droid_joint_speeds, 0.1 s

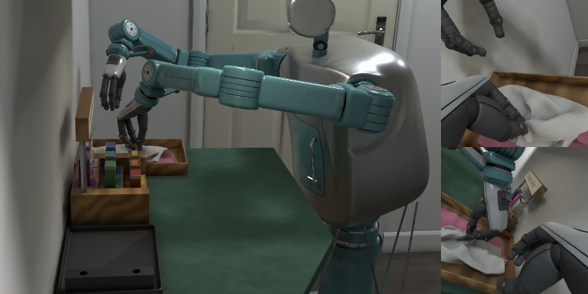R joints 92 43 -45 77 95 -82 -33, 647 -237 932, 6 13 -99, 48 87 14, 33, tips 15 23 125, 21 70 125, 4 71 125. L joints 118 -5 -101 64 90 -57 29, 605 -125 848, -8 8 -99, -72 68 11, 0, tips 15 -37 125, 18 -49 125, 4 -45 125. Torso joints 133. Base. Camera 883 1522 1416, -28 -90 -32, -96 29 4

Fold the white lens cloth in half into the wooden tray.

[-0.01, -0.01, 0.00, -0.01, 0.00, 0.01, -0.01, 0.66, 0.000, 0.000, 0.000, 0.000, 0.000, 0.000, 0.000, 0.000, 0.000, -0.18, -0.19, 0.12, -0.44, -0.05, -0.07, -0.18, 1.00, 0.000, 0.000, 0.000, 0.000, 0.000, 0.000, 0.000, 0.000, 0.000, 0.003, 0.000, 0.000, 0.00]
